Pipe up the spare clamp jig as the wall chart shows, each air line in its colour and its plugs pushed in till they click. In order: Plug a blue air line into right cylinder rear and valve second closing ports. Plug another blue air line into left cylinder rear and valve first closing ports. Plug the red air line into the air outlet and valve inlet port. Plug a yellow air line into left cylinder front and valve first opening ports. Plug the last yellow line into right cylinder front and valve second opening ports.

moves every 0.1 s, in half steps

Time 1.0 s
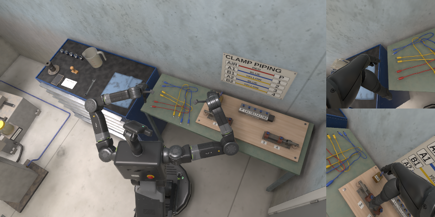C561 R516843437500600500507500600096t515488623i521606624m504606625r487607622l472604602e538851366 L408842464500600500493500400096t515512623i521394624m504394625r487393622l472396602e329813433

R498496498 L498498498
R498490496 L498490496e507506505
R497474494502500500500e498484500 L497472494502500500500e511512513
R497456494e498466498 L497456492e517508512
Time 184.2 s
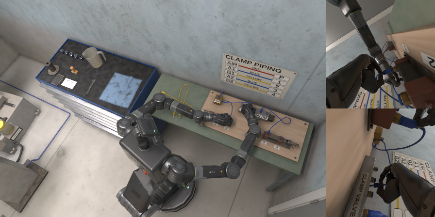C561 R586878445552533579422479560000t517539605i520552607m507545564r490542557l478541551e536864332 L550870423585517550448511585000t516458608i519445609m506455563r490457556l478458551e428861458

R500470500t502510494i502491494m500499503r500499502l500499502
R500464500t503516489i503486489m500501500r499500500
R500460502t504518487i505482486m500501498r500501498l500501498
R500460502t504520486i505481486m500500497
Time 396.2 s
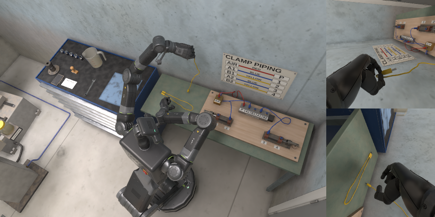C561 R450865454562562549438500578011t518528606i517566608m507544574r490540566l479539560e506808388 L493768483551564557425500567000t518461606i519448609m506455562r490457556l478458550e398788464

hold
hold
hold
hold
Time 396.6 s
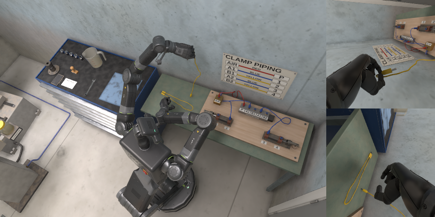C561 R450865454562562549438500578011t518528606i517566608m507544574r490540566l479539560e506808388 L493768483551564557425500567000t518461606i519448609m506455562r490457556l478458550e398788464

hold
hold
hold
hold
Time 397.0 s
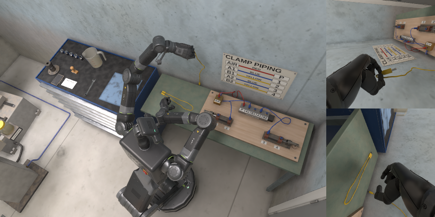C561 R450865454562562549438500578011t518528606i517566608m507544574r490540566l479539560e506808388 L493768483551564557425500567000t518461606i519448609m506455562r490457556l478458550e398788464

hold
hold
hold
hold
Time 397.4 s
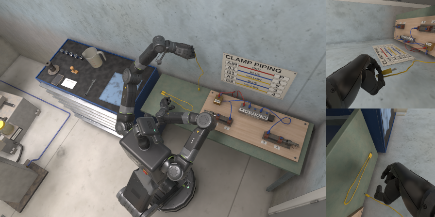C561 R450865454562562549438500578011t518528606i517566608m507544574r490540566l479539560e506808388 L493768483551564557425500567000t518461606i519448609m506455562r490457556l478458550e398788464

hold
hold
hold
hold
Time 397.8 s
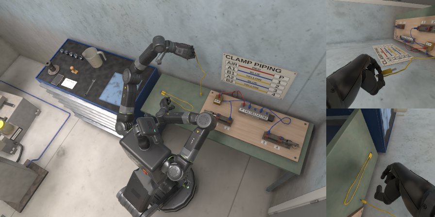C561 R450865454562562549438500578011t518528606i517566608m507544574r490540566l479539560e506808388 L493768483551564557425500567000t518461606i519448609m506455562r490457556l478458550e398788464

hold
hold
hold
hold
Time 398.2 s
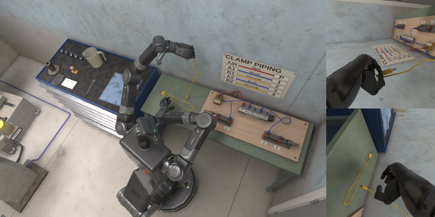C561 R450865454562562549438500578011t518528606i517566608m507544574r490540566l479539560e506808388 L493768483551564557425500567000t518461606i519448609m506455562r490457556l478458550e398788464

hold
hold
hold
hold
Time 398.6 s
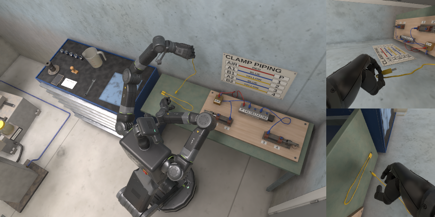C561 R450865454562562549438500578011t518528606i517566608m507544574r490540566l479539560e506808388 L493768483551564557425500567000t518461606i519448609m506455562r490457556l478458550e398788464

hold
hold
hold
hold
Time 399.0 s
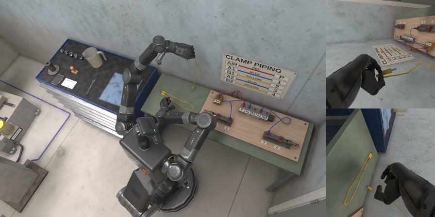C561 R450865454562562549438500578011t518528606i517566608m507544574r490540566l479539560e506808388 L493768483551564557425500567000t518461606i519448609m506455562r490457556l478458550e398788464

hold
hold
hold
hold
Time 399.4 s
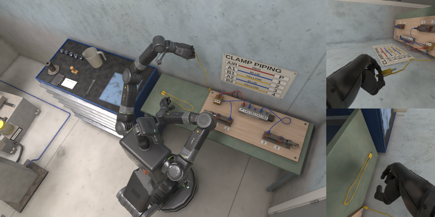C561 R450865454562562549438500578011t518528606i517566608m507544574r490540566l479539560e506808388 L493768483551564557425500567000t518461606i519448609m506455562r490457556l478458550e398788464

hold
hold
hold
hold
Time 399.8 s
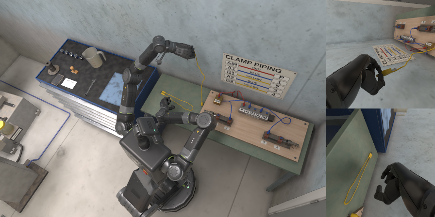C561 R450865454562562549438500578011t518528606i517566608m507544574r490540566l479539560e506808388 L493768483551564557425500567000t518461606i519448609m506455562r490457556l478458550e398788464

hold
hold
hold
hold
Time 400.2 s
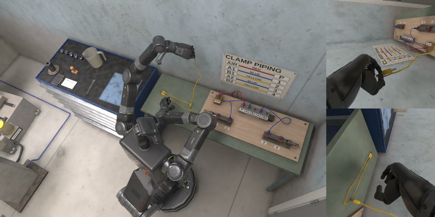C561 R450865454562562549438500578011t518528606i517566608m507544574r490540566l479539560e506808388 L493768483551564557425500567000t518461606i519448609m506455562r490457556l478458550e398788464

hold
hold
hold
hold
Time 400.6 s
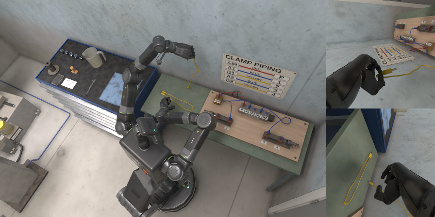C561 R450865454562562549438500578011t518528606i517566608m507544574r490540566l479539560e506808388 L493768483551564557425500567000t518461606i519448609m506455562r490457556l478458550e398788464

hold
hold
hold
hold
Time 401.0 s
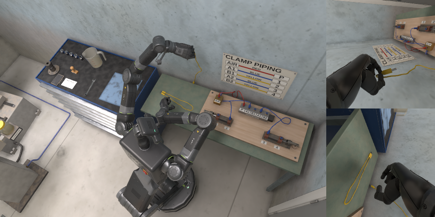C561 R450865454562562549438500578011t518528606i517566608m507544574r490540566l479539560e506808388 L493768483551564557425500567000t518461606i519448609m506455562r490457556l478458550e398788464

hold
hold
hold
hold
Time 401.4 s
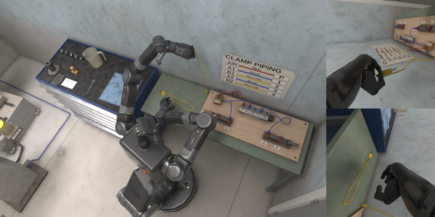C561 R450865454562562549438500578011t518528606i517566608m507544574r490540566l479539560e506808388 L493768483551564557425500567000t518461606i519448609m506455562r490457556l478458550e398788464

hold
hold
hold
hold
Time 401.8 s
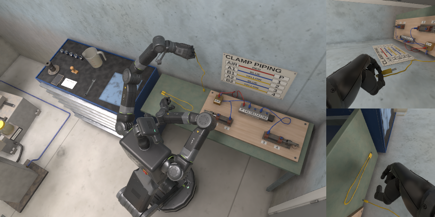C561 R450865454562562549438500578011t518528606i517566608m507544574r490540566l479539560e506808388 L493768483551564557425500567000t518461606i519448609m506455562r490457556l478458550e398788464

hold
hold
hold
hold
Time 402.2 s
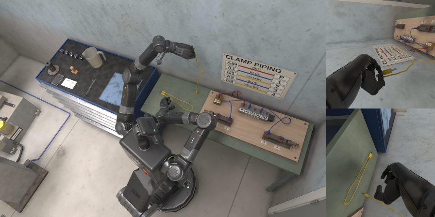C561 R450865454562562549438500578011t518528606i517566608m507544574r490540566l479539560e506808388 L493768483551564557425500567000t518461606i519448609m506455562r490457556l478458550e398788464

hold
hold
hold
hold
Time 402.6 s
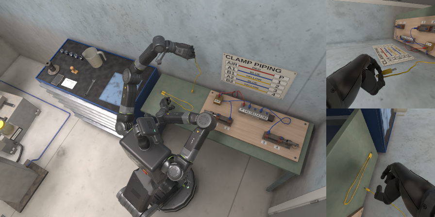C561 R450865454562562549438500578011t518528606i517566608m507544574r490540566l479539560e506808388 L493768483551564557425500567000t518461606i519448609m506455562r490457556l478458550e398788464

hold
hold
hold
hold
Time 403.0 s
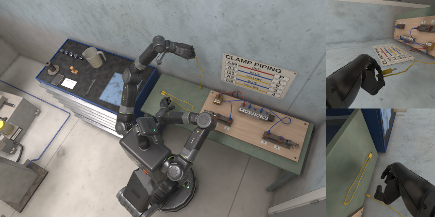C561 R450865454562562549438500578011t518528606i517566608m507544574r490540566l479539560e506808388 L493768483551564557425500567000t518461606i519448609m506455562r490457556l478458550e398788464

hold
hold
hold
hold
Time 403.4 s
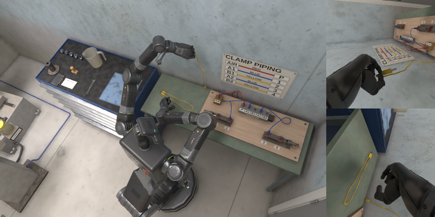C561 R450865454562562549438500578011t518528606i517566608m507544574r490540566l479539560e506808388 L493768483551564557425500567000t518462606i519448609m506455562r490457556l478458550e398788464

hold
hold
hold
hold
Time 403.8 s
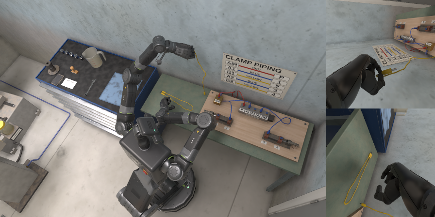C561 R450865454562562549438500578011t518528606i517566608m507544574r490540566l479539560e506808388 L493768483551564557425500567000t518462606i519448609m506455562r490457556l478458550e398788464

hold
hold
hold
hold
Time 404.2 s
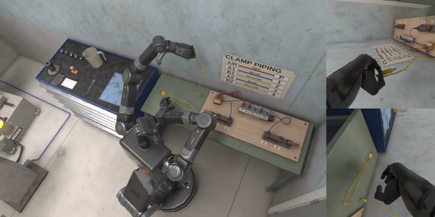C561 R450865454562562549438500578011t518528606i517566608m507544574r490540566l479539560e506808388 L493768483551564557425500567000t518462606i519448609m506455562r490457556l478458550e398788464

hold
hold
hold
hold
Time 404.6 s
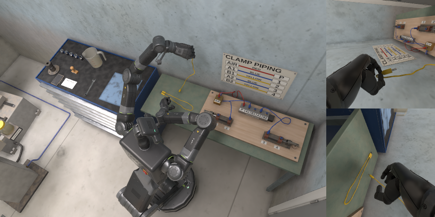C561 R450865454562562549438500578011t518528606i517566608m507544574r490540566l479539560e506808388 L493768483551564557425500567000t518462606i519448609m506455562r490457556l478458550e398788464

hold
hold
hold
hold
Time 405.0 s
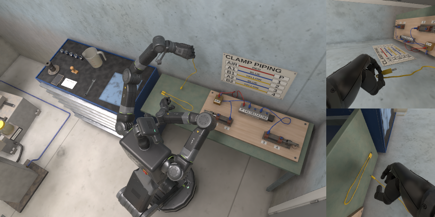C561 R450865454562562549438500578011t518528606i517566608m507544574r490540566l479539560e506808388 L493768483551564557425500567000t518462606i519448609m506455562r490457556l478458550e398788464

hold
hold
hold
hold
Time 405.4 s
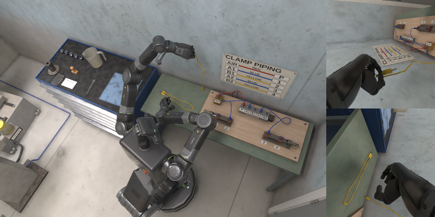C561 R450865454562562549438500578011t518528606i517566608m507544574r490540566l479539560e506808388 L493768483551564557425500567000t518462606i519448609m506455562r490457556l478458550e398788464

hold
hold
hold
hold
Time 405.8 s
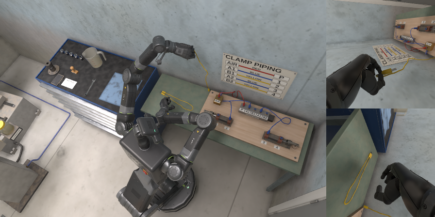C561 R450865454562562549438500578011t518528606i517566608m507544574r490540566l479539560e506808388 L493768483551564557425500567000t518462606i519448609m506455562r490457556l478458550e398788464

hold
hold
hold
hold
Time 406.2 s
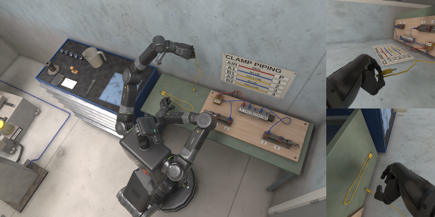C561 R450865454562562549438500578011t518528606i517566608m507544574r490540566l479539560e506808388 L493768483551564557425500567000t518462606i519448609m506455562r490457556l478458550e398788464

hold
hold
hold
hold
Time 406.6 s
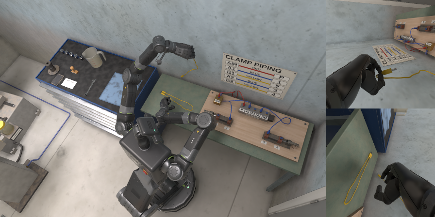C561 R450865454562562549438500578011t518528606i517566608m507544574r490540566l479539560e506808388 L493768483551564557425500567000t518462606i519448609m506455562r490457556l478458550e398788464

hold
hold
hold
hold
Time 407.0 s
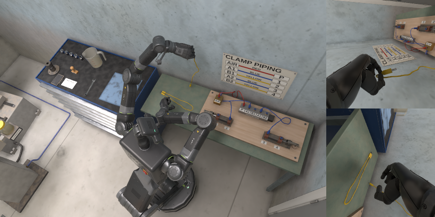C561 R450865454562562549438500578011t518528606i517566608m507544574r490540566l479539560e506808388 L493768483551564557425500567000t518462606i519448609m506455562r490457556l478458550e398788464

hold
hold
hold
hold
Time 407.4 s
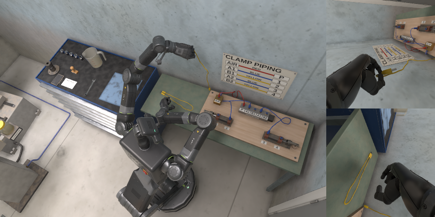C561 R450865454562562549438500578011t518528606i517566608m507544574r490540566l479539560e506808388 L493768483551564557425500567000t518462606i519448609m506455562r490457556l478458550e398788464

hold
hold
hold
hold
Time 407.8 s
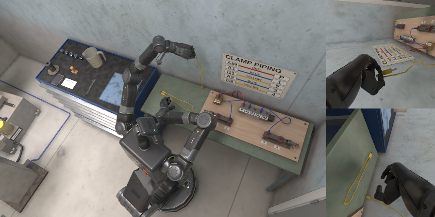C561 R450865454562562549438500578011t518528606i517566608m507544574r490540566l479539560e506808388 L493768483551564557425500567000t518462606i519448609m506455562r490457556l478458550e398788464

hold
hold
hold
hold
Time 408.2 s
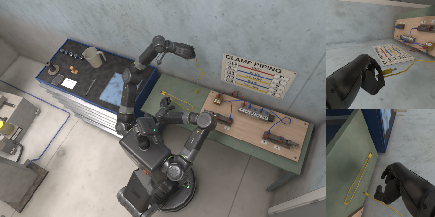C561 R450865454562562549438500578011t518528606i517566608m507544574r490540566l479539560e506808388 L493768483551564557425500567000t518461606i519448609m506455562r490457556l478458550e398788464

hold
hold
hold
hold
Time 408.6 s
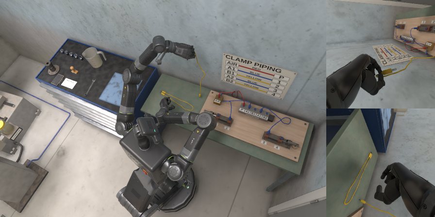C561 R450865454562562549438500578011t518528606i517566608m507544574r490540566l479539560e506808388 L493768483551564557425500567000t518461606i519448609m506455562r490457556l478458550e398788464

hold
hold
hold
hold
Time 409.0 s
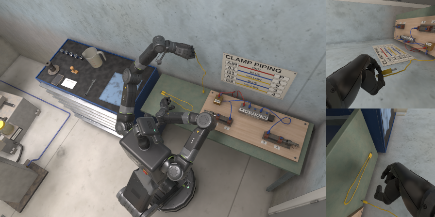C561 R450865454562562549438500578011t518528606i517566608m507544574r490540566l479539560e506808388 L493768483551564557425500567000t518461606i519448609m506455562r490457556l478458550e398788464

hold
hold
hold
hold
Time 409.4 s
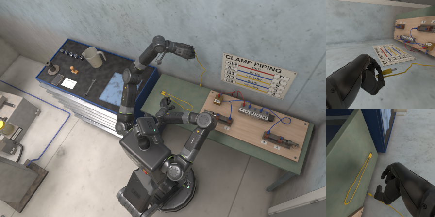C561 R450865454562562549438500578011t518528606i517566608m507544574r490540566l479539560e506808388 L493768483551564557425500567000t518461606i519448609m506455562r490457556l478458550e398788464

hold
hold
hold
hold
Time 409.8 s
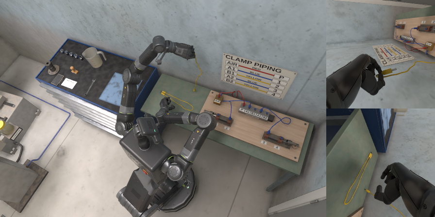C561 R450865454562562549438500578011t518528606i517566608m507544574r490540566l479539560e506808388 L493768483551564557425500567000t518461606i519448609m506455562r490457556l478458550e398788464

hold
hold
hold
hold
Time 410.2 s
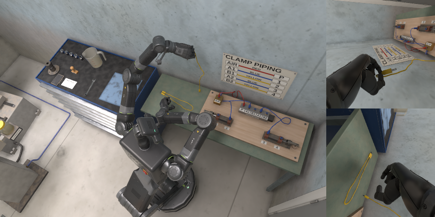C561 R450865454562562549438500578011t518528606i517566608m507544574r490540566l479539560e506808388 L493768483551564557425500567000t518461606i519448609m506455562r490457556l478458550e398788464

hold
hold
hold
hold
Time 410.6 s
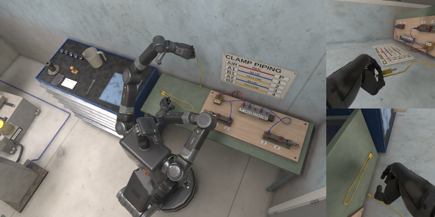C561 R450865454562562549438500578011t518528606i517566608m507544574r490540566l479539560e506808388 L493768483551564557425500567000t518461606i519448609m506455562r490457556l478458550e398788464

hold
hold
hold
hold
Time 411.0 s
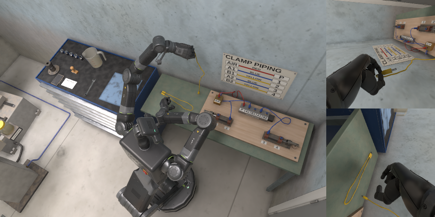C561 R450865454562562549438500578011t518528606i517566608m507544574r490540566l479539560e506808388 L493768483551564557425500567000t518461606i519448609m506455562r490457556l478458550e398788464

hold
hold
hold
hold
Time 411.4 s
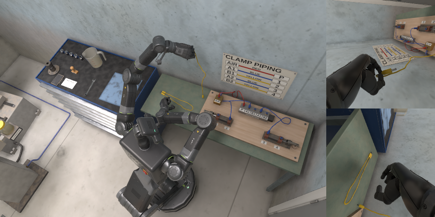C561 R450865454562562549438500578011t518528606i517566608m507544574r490540566l479539560e506808388 L493768483551564557425500567000t518461606i519448609m506455562r490457556l478458550e398788464

hold
hold
hold
hold
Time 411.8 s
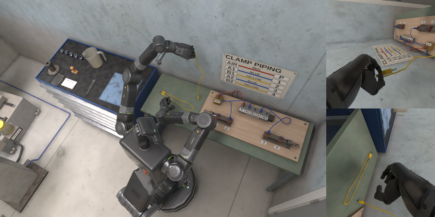C561 R450865454562562549438500578011t518528606i517566608m507544574r490540566l479539560e506808388 L493768483551564557425500567000t518461606i519448609m506455562r490457556l478458550e398788464

hold
hold
hold
hold
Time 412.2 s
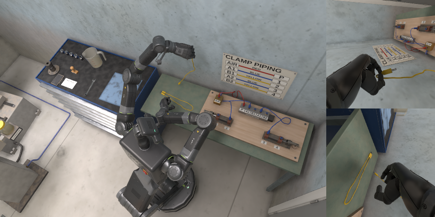C561 R450865454562562549438500578011t518528606i517566608m507544574r490540566l479539560e506808388 L493768483551564557425500567000t518461606i519448609m506455562r490457556l478458550e398788464

hold
hold
hold
hold
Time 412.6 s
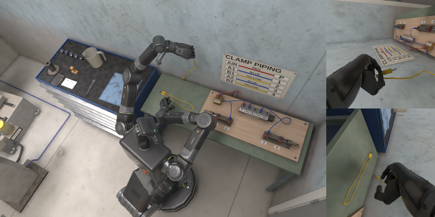C561 R450865454562562549438500578011t518528606i517566608m507544574r490540566l479539560e506808388 L493768483551564557425500567000t518461606i519448609m506455562r490457556l478458550e398788464

hold
hold
hold
hold
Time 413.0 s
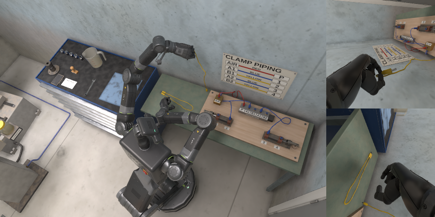C561 R450865454562562549438500578011t518528606i517566608m507544574r490540566l479539560e506808388 L493768483551564557425500567000t518461606i519448609m506455562r490457556l478458550e398788464

hold
hold
hold
hold
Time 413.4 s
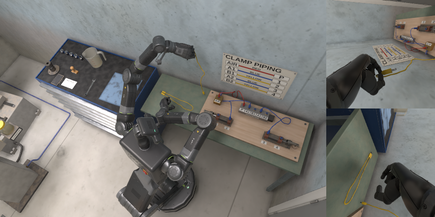C561 R450865454562562549438500578011t518528606i517566608m507544574r490540566l479539560e506808388 L493768483551564557425500567000t518461606i519448609m506455562r490457556l478458550e398788464

hold
hold
hold
hold
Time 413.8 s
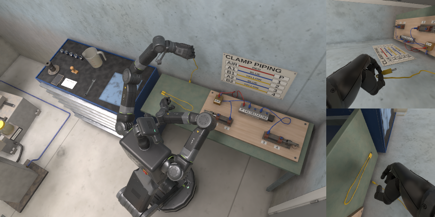C561 R450865454562562549438500578011t518528606i517566608m507544574r490540566l479539560e506808388 L493768483551564557425500567000t518461606i519448609m506455562r490457556l478458550e398788464

hold
hold
hold
hold
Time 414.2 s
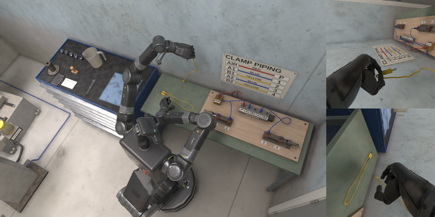C561 R450865454562562549438500578011t518528606i517566608m507544574r490540566l479539560e506808388 L493768483551564557425500567000t518461606i519448609m506455562r490457556l478458550e398788464

hold
hold
hold
hold
